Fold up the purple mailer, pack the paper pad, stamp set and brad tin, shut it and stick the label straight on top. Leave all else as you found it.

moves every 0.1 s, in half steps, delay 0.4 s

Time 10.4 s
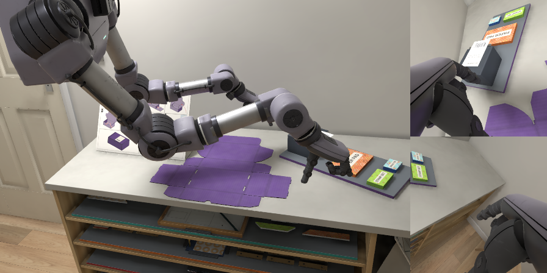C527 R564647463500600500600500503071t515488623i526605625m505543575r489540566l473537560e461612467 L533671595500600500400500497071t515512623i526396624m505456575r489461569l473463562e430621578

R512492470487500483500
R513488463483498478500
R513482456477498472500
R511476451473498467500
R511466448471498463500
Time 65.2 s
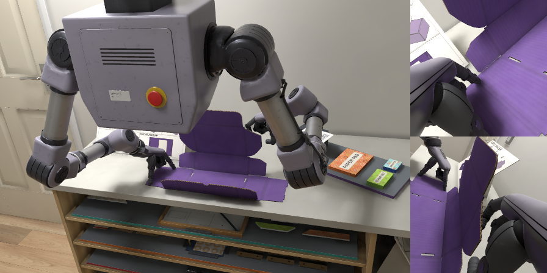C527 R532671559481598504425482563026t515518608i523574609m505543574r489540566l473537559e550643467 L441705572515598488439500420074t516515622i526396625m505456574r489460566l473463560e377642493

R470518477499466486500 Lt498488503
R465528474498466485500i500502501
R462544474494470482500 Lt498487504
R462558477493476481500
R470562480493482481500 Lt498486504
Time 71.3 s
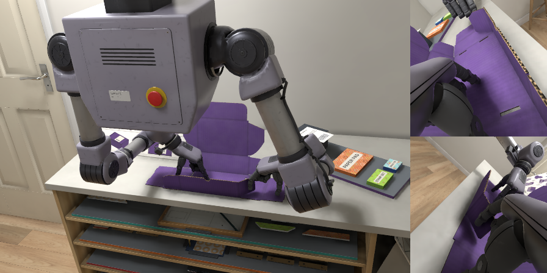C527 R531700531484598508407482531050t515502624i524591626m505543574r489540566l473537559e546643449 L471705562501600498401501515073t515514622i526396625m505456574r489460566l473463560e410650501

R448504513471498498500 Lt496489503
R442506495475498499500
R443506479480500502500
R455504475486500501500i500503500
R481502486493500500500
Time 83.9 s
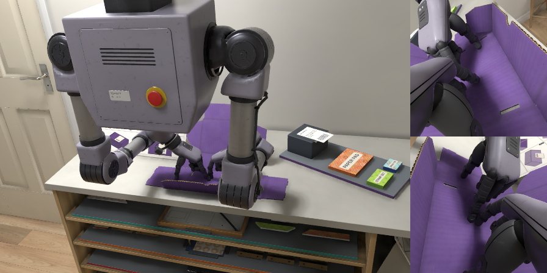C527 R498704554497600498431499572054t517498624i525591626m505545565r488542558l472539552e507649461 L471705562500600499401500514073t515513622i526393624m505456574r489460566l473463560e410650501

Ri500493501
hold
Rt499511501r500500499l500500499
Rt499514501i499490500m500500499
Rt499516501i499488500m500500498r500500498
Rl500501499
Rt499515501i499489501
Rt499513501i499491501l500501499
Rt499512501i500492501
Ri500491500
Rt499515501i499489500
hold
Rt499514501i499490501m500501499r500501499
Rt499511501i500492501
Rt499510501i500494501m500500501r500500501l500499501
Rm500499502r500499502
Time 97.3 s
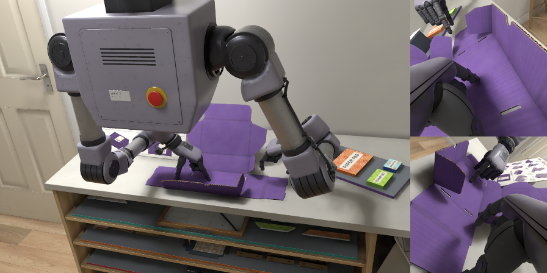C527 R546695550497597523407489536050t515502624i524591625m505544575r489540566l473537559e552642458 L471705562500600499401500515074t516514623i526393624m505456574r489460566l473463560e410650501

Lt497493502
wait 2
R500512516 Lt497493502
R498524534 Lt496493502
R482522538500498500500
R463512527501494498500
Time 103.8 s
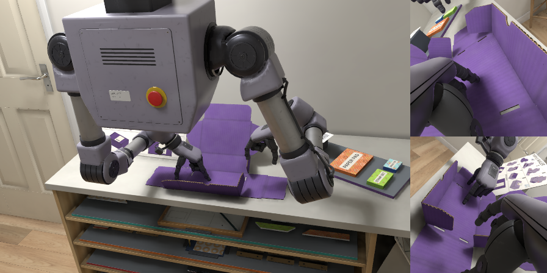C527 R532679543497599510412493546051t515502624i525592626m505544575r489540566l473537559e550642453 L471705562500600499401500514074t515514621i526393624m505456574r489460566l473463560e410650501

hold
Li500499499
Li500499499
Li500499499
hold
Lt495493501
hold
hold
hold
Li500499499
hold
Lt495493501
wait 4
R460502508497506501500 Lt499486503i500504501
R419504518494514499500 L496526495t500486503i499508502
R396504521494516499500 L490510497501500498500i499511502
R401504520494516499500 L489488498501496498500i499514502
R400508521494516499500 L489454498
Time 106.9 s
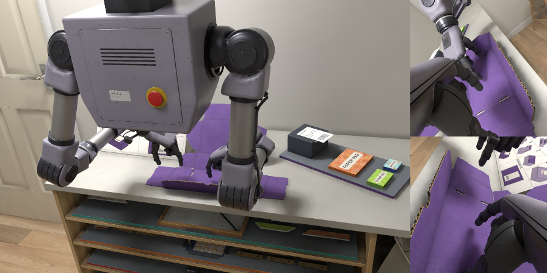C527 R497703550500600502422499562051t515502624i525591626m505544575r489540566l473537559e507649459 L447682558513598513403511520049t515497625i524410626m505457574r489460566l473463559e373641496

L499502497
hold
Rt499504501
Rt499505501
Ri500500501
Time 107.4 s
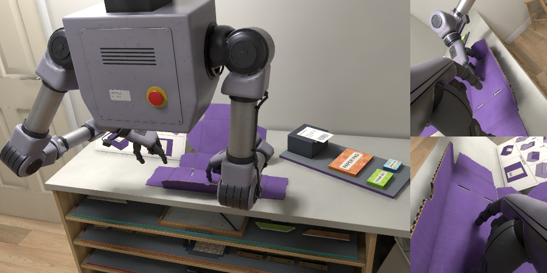C527 R497704551500600502422499563053t515499624i525591625m505544575r489540566l473537559e507649459 L439680557518597517404514523051t515498624i525409626m505456574r489460566l473463560e360632495

Rt499505501
Rt499506501
L498498496
hold
Rt499507501 L499500497
hold
Rt498507501 L496508476505500496500
Rt498507501 L488520439514502492500
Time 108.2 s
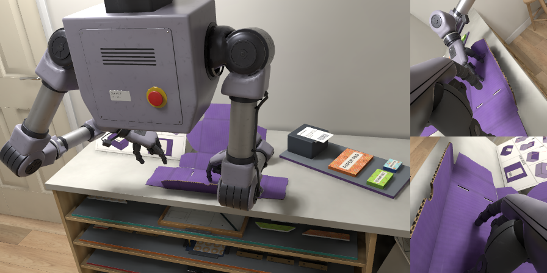C527 R497704551500600502422499563053t515500624i525591626m505544575r489540566l473537559e507649459 L438680556518597517404514523051t515498624i525409626m505456574r489460566l473463560e360632495

Rt498508501 L484540422516504489500
L489556442514504488500
L496568472509504489500
L502572497504502493500
Rt498508501i500499500 L510554525497502498500
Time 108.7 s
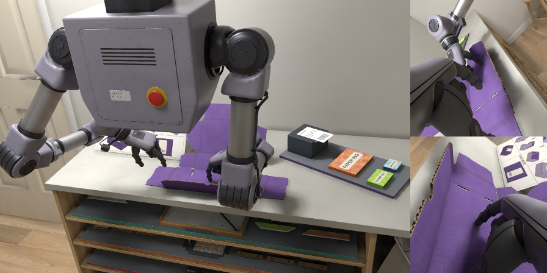C527 R497704551500600502422499563052t515500624i525591626m505544575r489540566l473537559e507649459 L437683549522595523404516525051t515498624i525409626m505456574r489460566l473463560e357628484

Rt498509500 L516528547487504502500
L521508557480504506500
L527502556472506511500
L530504547468506514500
Ri500498500 L532504540469506516500i500500499
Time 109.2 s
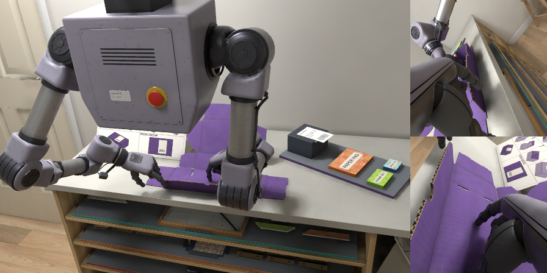C527 R497704550501600502422500563052t515501625i525592626m505544575r489540566l473537559e507649459 L438699547529592525406521528051t515498624i525409626m505456574r489460566l473463560e368635481

L539506533470506519500
Rt499510501 L547506526470504522500
L552506515472504523500
L553504504474504524500i500498500
Rt499511502i500497501 L553504490475502522500
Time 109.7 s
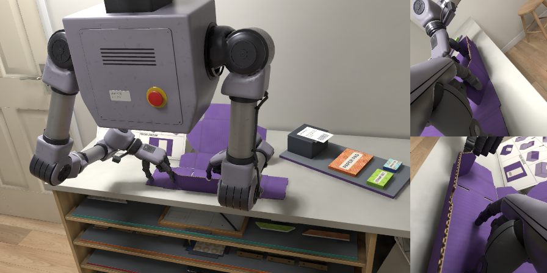C527 R497704550501600502422499563053t515500624i525592625m505544575r489540566l473537559e507649459 L445700559519598500406519528050t515498624i524410626m505456574r489460566l473463560e383645502

L551506477477502519500
L543506460479502515500i500498500
Rt499512501 L534506448484500511500
Rt498512501 L520506451489500507500
L508504472
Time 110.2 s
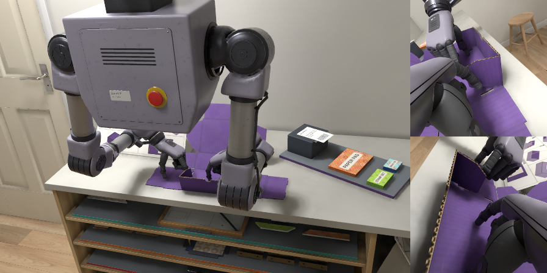C527 R497704550501600502422500563052t515500624i525592625m505544575r489540566l473537559e507649459 L458702560500597475404507528050t515498624i524410625m505456574r489460566l473463560e403649513

Rt498511500 L492498509502500497500
Ri499496501 L474494543509500494500
Rt498511500 L458492557518498490500
Ri499495501 L451494543524498484500
L441496520521498480500i500501500
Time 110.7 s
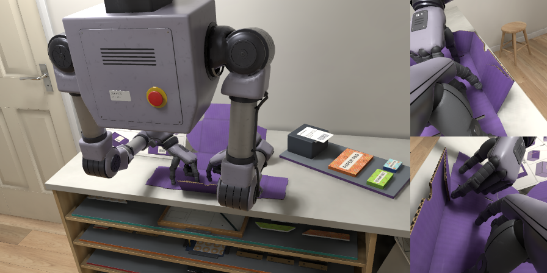C527 R497704550501600501422500563052t515501625i525592625m505544575r489540566l473537559e507649459 L465702551493594465404504528051t515498624i525409625m505456574r489460566l473463560e409650509

Rt498512501 L432494503512498480500
Ri499495501 L432492503512496484500
L449490514519494488500
L464486525526492492500
Rt498513500i499495500 L466484529528492496500
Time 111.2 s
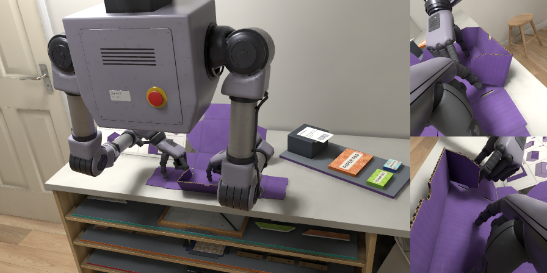C527 R497704550500600502422499563052t515501624i525592626m505544575r489540566l473537559e507649459 L453701561506598481405512528051t515498624i525408625m505456574r489460566l473463560e392647511

L473488521521494496500
L488494509
Rt499514501 L497498501503498499500
hold
Ri499494500
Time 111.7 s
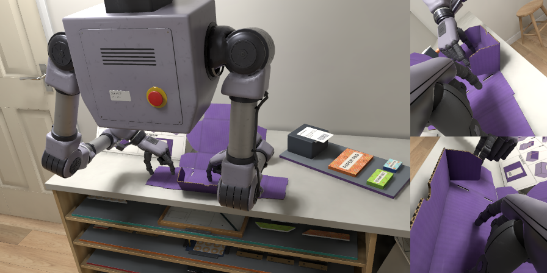C527 R497704550500600502423499563052t515501624i525592626m505544575r489540566l473537559e507649459 L442697567515599501404514526051t515498624i525409625m505456574r489460566l473463560e378643507

Rt498515501 L496502507499490502500
Ri499493501 L491502523496470502500
L490502536495454501500
Rt499515501 L493502542493450503500
L501502545492450505500
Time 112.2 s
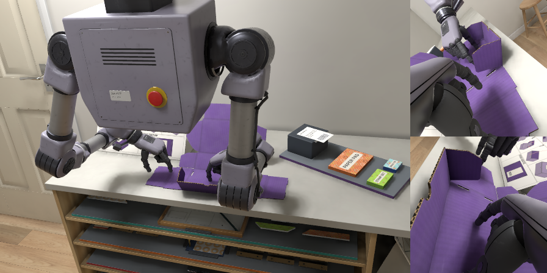C527 R497704550501600502423500563052t515500624i525592625m505544575r489540566l473537559e507649459 L441697568516599503404514524051t515498624i525409625m505456574r489460566l473463560e377643506

Ri499492501 L508504549494448506500
Rt499516501 L515508549495448509500
L520510547497448510500
L524510541498452508500
L526510534499458506500
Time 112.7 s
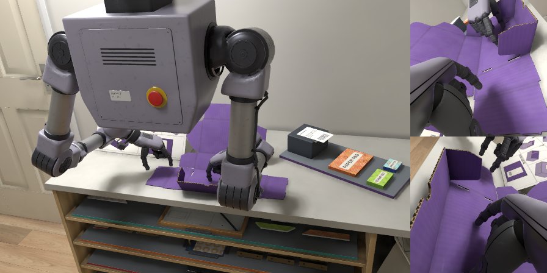C527 R497704550501600502423499563052t515501624i525592625m505544575r489540566l473537559e507649459 L440697579511599503402511483051t515498624i525409625m505456574r489460566l473463560e376642507

L526508523499466506500
Rt499516501i499491501 L527502509500474504500
Rt499517501 L531498495498482503500
L535498489499488502500
L528494482500492500500
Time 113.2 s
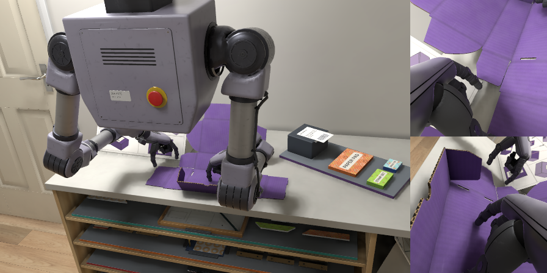C527 R497704550501600502423499563052t515501624i525592626m505544575r489540566l473537559e507649459 L445700590503600502418504443051t515498624i525409625m505456574r489460566l473463560e385645508

L512488472501496498500
L496488465502500489500
Ri499490501 L488496458500502477500
Rt499518501 L484508453499506474500
L484516450503508480500i500501501
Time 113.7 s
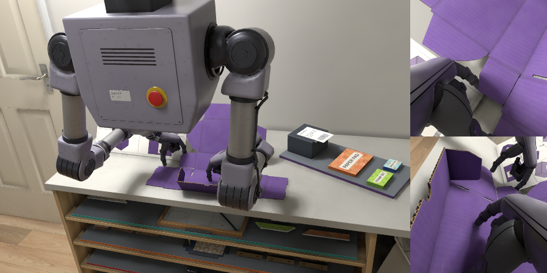C527 R497704550501600501423500563052t515501625i525592626m505544575r489540566l473537559e507649459 L453699589501600502427502432051t515498624i525409625m505456574r489460566l473463560e391648504

L491516453506512487500
Rt499518500i499491500 L503514453506516494500
L518510459511520502500i500502500
Rt499519500 L530504467521520508500
L541498476528524512500
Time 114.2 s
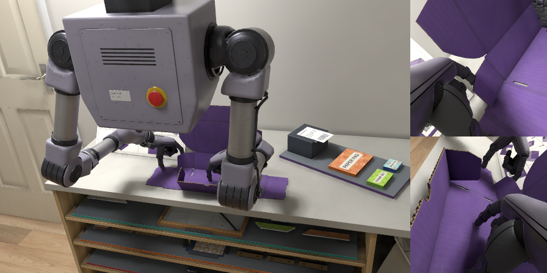C527 R497704551500600502423499563052t515501625i525591626m505544575r489540566l473537559e507649459 L451698579517598503426515434052t515498624i525408625m505456574r489460566l473463560e384645495

Ri499490501 L550496484530528516500
L549500500529532518500i500499500
L547506512526538523500i500498500
Rt499519500 L541514521522538525500
L536520522515532525500i500497499
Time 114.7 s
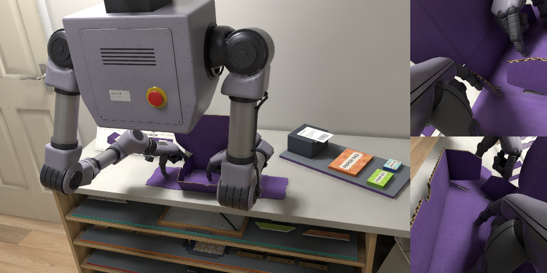C527 R497704550501600502423500563052t515501624i525592625m505544575r489540566l473537559e507649459 L457700570516598515415521451050t515498624i524411626m505456574r489460566l473463560e389645486

Ri499489501 L525518517511522521500i500497499
L511508509505512510500i500497499
Ri499488501 L487498499494498499500i501493500
L462480489484488488500i501492500
Rt500520500 L445472490477482484500i500495500
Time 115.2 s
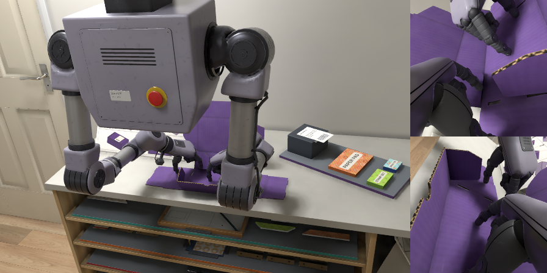C527 R497704550501600502423500563052t515501624i525592626m505544575r489540566l473537559e507649459 L469702575503594533401508486049t515498624i524412626m505456574r489460566l473463560e406649490

L437482499473478486500
Ri499487501 L439496512471476487500i500501500
Ri499487500 L445508518468476487500i500503500
L454510514463474487500i500503500
L463502503458468488500
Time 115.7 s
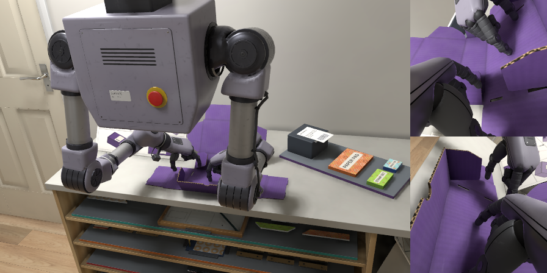C527 R497704550501600502423499563052t515501624i525592626m505544575r489540566l473537559e507649459 L462699574507597524403512479053t515498624i525406625m505456574r489460566l473463560e394648492

L474496493455466489500
L477492491455464489500
Ri499487501 L475492492453464488500
Ri499486501 L473494491453464488500
Rt500521500 L474494489453464488500
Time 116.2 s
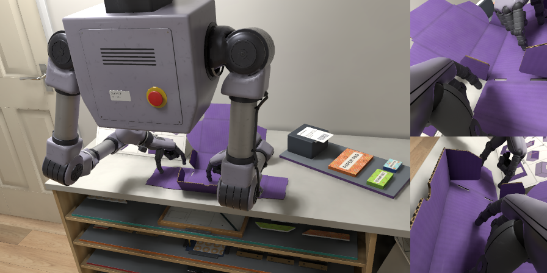C527 R497704550501600502423499563052t515501624i525592625m505544575r489540566l473537559e507649459 L450699575516598494414512451051t515498624i525408625m505456574r489460566l473463560e382645500

L474494489452464490500
L479496492465474493500
Rt500522500 L489498495483488497500
hold
L499500497500500500500
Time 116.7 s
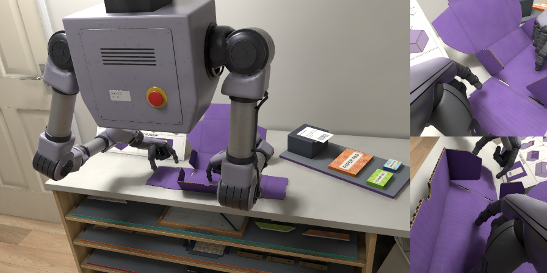C527 R497704550501600502423499563052t515501624i525592626m505544575r489540566l473537559e507649459 L445696572535586462435493424051t515498624i525408625m505456574r489460566l473463560e375642503

hold
Ri499485501 Lt500501501i500498500m500500501
Lt500511500i501487497m500496513r500500506l500500501
Ri499485500 Lt500525494i502477491m500472534r500490529l500501514
Rt500523500 Lt500531486i503470485m500433535r497451546l496477540
Lt500526484i503474484m500419514r493416529l487435537
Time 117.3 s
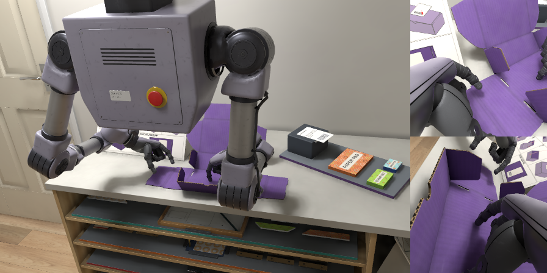C527 R497704550500600502423499563052t515501624i525592626m505544575r489540566l473537559e507649459 L443696571541580456442485420052t515499624i525408625m505456574r489460566l473463560e374641503

Li502483488r494428506l482416503
Lm500475491r496457488l487439480
Lt500503497m500492496
Ri499484501 Lr499492495l499494493
Rt500524500 Lm500505507r501505506l501506507
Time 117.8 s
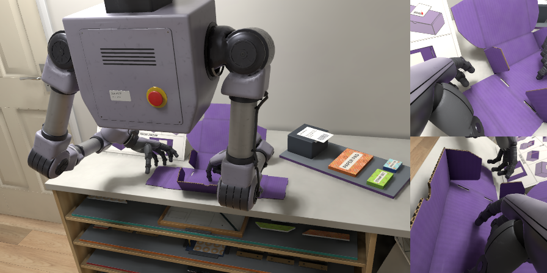C527 R497704550501600502423499563052t515501624i525592625m505544575r489540566l473537559e507649459 L443696571541580456442485420096t515535610i529371607m505374610r483384611l461401602e374641503

Lm500508507r501512508l501504506
Lm500512507r502515508l501504505
Ri498484500 Lm500511507r502516507l503511510
Lm500515505r502516505l503511510
Lm500517504r502516504l503512509
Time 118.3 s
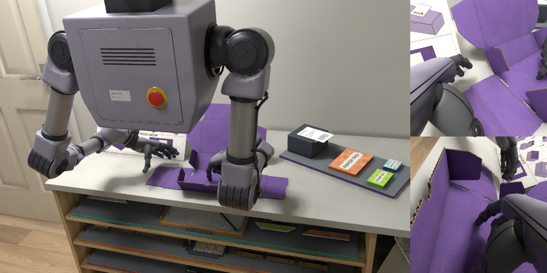C527 R497704550500600502423499563052t515501624i525592626m505544575r489540566l473537559e507649459 L443696571541580456442485420096t515537607i529368605m505372611r482375609l456380588e374641503

Lm500517503r502516503l503513508
Rt500525500i498483500 Lm500517502r502516502l503513507
Lm500516500r501516500l503514506
Lm500516499r501516499l503514505
Lm500516498r501516498l503515504
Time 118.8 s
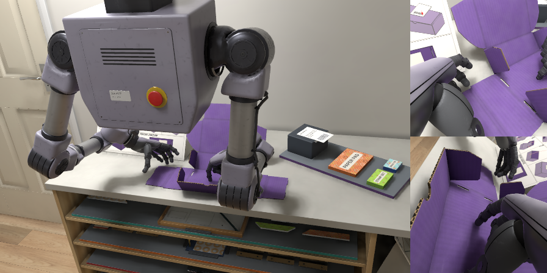C527 R497704550500600502423499563052t515501624i525592626m505544575r489540566l473537559e507649459 L443696571541580456442485420096t515538607i529368605m505396619r484401617l460398603e374641503

Lm500515497r501515497l503515503
Lm500515496r501515496l503515502
L511508505497502498500m500514495r501514495l503515500
L532518513490504494500m500513494r501513494l503515499
L548524517484508495500m500513493r501513493l503513498
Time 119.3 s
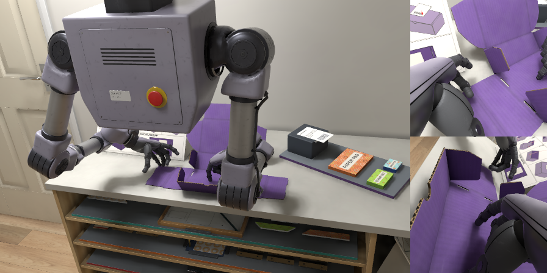C527 R497704550500600502423499563052t515501624i525591626m505544575r489540566l473537559e507649459 L443696571541580456442485420096t515538607i529368605m505423618r487428615l465422611e374641503

L550526519486508501500m500512492r501512492l502511498
L546520514488508504500m500511491r501511491l502508498
L539516501492508502500m500510491r501510491l501504498
L538510491496506500500m500509490r501509490l500499499
L533506485498504499500m500508490r501508490
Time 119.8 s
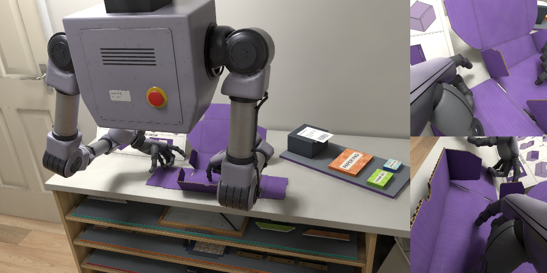C527 R497704551501600502423499563052t515501624i525591626m505544575r489540566l473537559e507649459 L452700574540575447438480424096t515538607i529368605m505445608r489450605l471448609e385645511

Rt500526500 L525502478505498496500m500507490r500507489l499497501
L513498468511490490500m500506489r500506489l500499500
L507498458514482488500m500505489r500505489
L505500456519478488500m500504489r500504489l500501499
Rt500526499 L507502458522476487500m500503489r500503489
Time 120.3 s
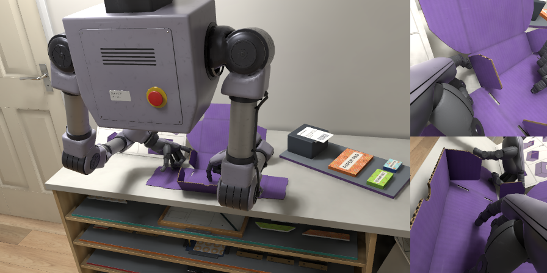C527 R497704551500600502423499563052t515500624i524591626m505544575r489540566l473537559e507649459 L461701574538574444435478427096t515538607i529368605m505459591r490465589l472455606e393647512

L508506456522478487500m500502490r500502490
L509508459519478488500m500500493r500500492
L508510463514478488500m500498495r500498495
L507512469508484491500m500497496r500497496l500498500
L505512477i500499499m500497496r500497497l500497501
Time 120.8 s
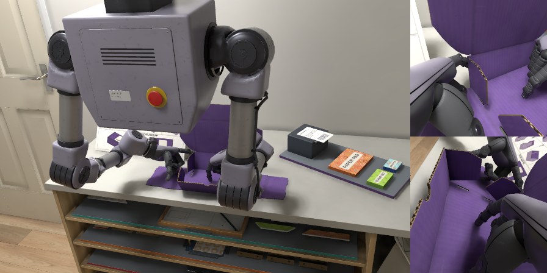C527 R497704551500600502423499563052t515500624i524591626m505544575r489540566l473537559e507649459 L463701565555576466450498414096t515538607i529367604m505466573r490471570l472455605e390647491

L501512482499500497500m500497497r500497497l500497502
Rt501527499i499485500 Li500501500m500497497r500497497l500497502
Lr500497497l500497502
R499502495500500500500 Lr500496497l501497502
Rt500526499 L500510484l501497503
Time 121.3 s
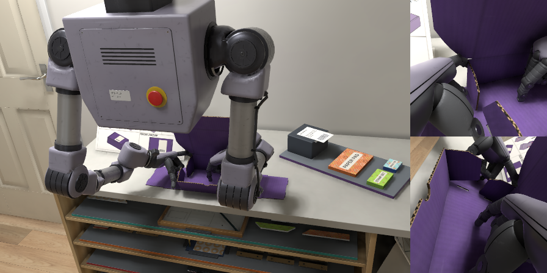C527 R497704551500600502422499563051t515500624i524590626m505544575r489540566l473537559e507649459 L465701562562576479460507408096t515538607i529367604m505462566r489467563l473456603e393645481

R500504496t500507500i499492500 Ll501496503
Rt500483501i501509500 Li499500500l501495503
Rt500477501i501512500 Li499500500l501495503
Rt500476500i501512500 Li499500500l501495503
Rt500481498 Li499500500l501495503
R500500496t499487498 Li499500501l501495503
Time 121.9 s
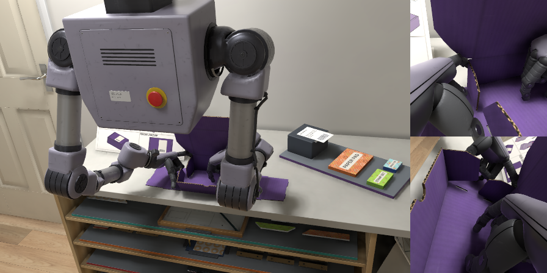C527 R497703551500600501422499563020t515525624i523577626m505544575r489540566l473537559e507649459 L465701561562576478460507409096t515538607i529368604m505460564r489462559l473457603e393645480

Rt500496499 Li499501501l501494503
Rt500504501 Li498501501l501494503
Rt500507501 Li498501501l501494503
Li498501500l502494503
Rt500498500i501505500 L502512492i498501500l502494503
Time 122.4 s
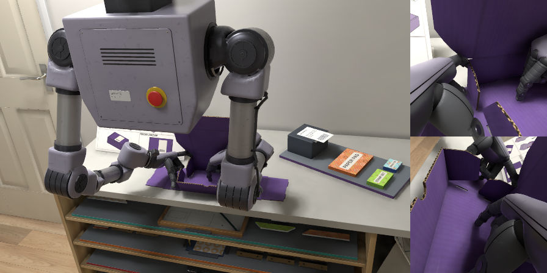C527 R497703550500600502422499563057t515495623i524591626m505544575r489540566l473537559e507649459 L465701561562576478460507409096t515538607i529367604m505460564r489462559l473457603e393645480

Rt500492500i501509500 L502512497i498501500l502494503
R504502498t500490499i501511499 L501512498i498500500l502493503
R505502499502498501500t500491499i501509499 Li497500501l502492504
R505482491 Li497500501l502491504
R503446476 Li497501501l502490505
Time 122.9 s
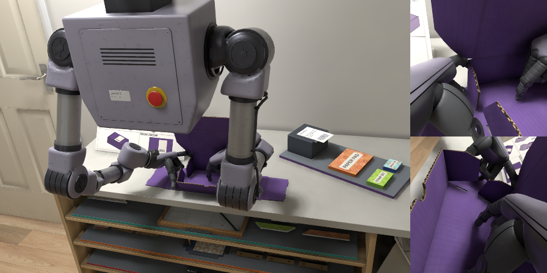C527 R497703550500600502422499563055t515499624i525594626m505544575r489540566l473537559e507649459 L465701561562576478460507409096t515538607i529368604m505460564r489462559l473457603e393645481

R503420460 Li496501501l502490505
R507408450 Li496501501l502489505
R514420450502488504500 Li496501501l502489505
R524446456506470513500 Li496501501l502489505
R534472467508458517500 Li496501501l503489505
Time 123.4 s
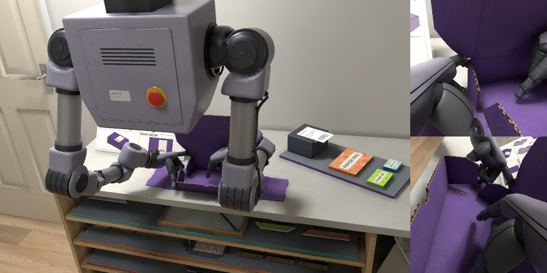C527 R498696547500600503422498562071t515488623i526603625m505544575r489540566l473537559e507648454 L465701561562575479460507409096t515538607i529367604m505460564r489462559l473458602e393645481

R537488473510452518500 Li495501501l503489505
R537498478511452521500 Li495501501l503488505
R536502482511454521500 Li495501501l503488505
R536502482510454518500 Li495502501l503488505
R534502483510454518500 Li494502501l503487505
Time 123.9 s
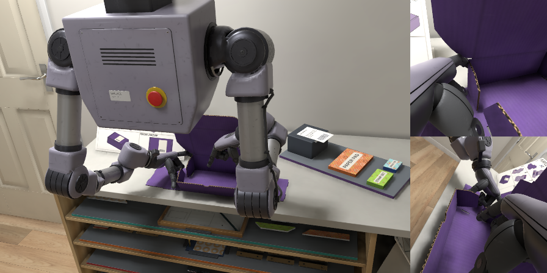C527 R502681537492599507412490547071t515488623i526603625m505544575r489540566l473537559e519648449 L465701561562576479460507409096t515538607i529367604m505460564r489462559l473458603e393645481

R535506481510454518500 Li494501501l503487505
R533510480510454518500 Li494501500l503487506
R529528480508458517500 Li494501501l504487506
R519556481507468511500 Li494501501l504487506
R509578482503480507500 Li494500501l504486506
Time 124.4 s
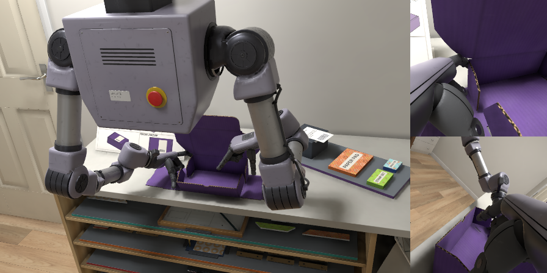C527 R512680532469595509405469501071t515488623i526603625m505544575r489540566l473537559e537647456 L465701561562576479460507408096t515538607i529368604m505460564r489462559l473458602e393645481

R503586490501490503500 Li494501501l504486506
R502568501 Li500499500l499497502
R502542508
R503528511499508495500 Li500501500
R497530512497520498500 Ll499495503
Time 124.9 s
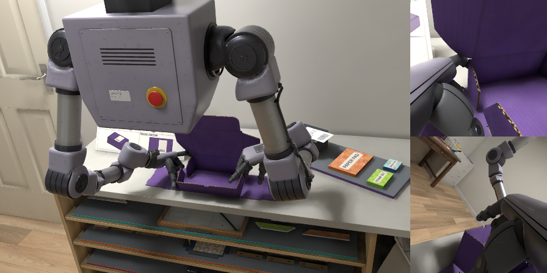C527 R516691527456590504413459472071t515488623i526603625m505544575r489540566l473537559e539647462 L465701561562576479460507408096t515538607i529368604m505460564r489462559l473458603e393645481

R494530513496528500500t497493498m500500499 Ll499494503
R492530514495532504500t496490497i500498501 Li499500501
R490528513496532507500t496487496 Li499500501
R490528513496532507500t495485495 Li499501501l499494504
R491528511497524510500t495484494 Li499502501
